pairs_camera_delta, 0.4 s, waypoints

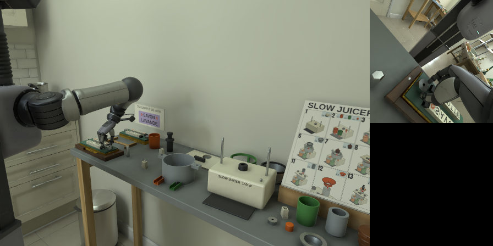R -357 105 1199, -2 96 28, -62 21 -76, 15, tips 11 20 104, 13 58 106, 5 38 56, -8 35 49. Base. Camera 1331, 2 -96 -28

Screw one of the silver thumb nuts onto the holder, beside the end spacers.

position x=+22 y=+6 z=-20 rotation rx=+0.1 ry=+0.0 rz=+0.0 grip=-2 thumb thumb_x=+2 thumb_y=+2 thumb_z=+0 index index_x=+0 index_y=-1 index_z=+0 middle middle_x=+0 middle_y=-1 middle_z=+4 ring ring_x=+0 ring_y=-1 ring_z=+4 | base forward=+0 left=+0 turn_left=+0.0
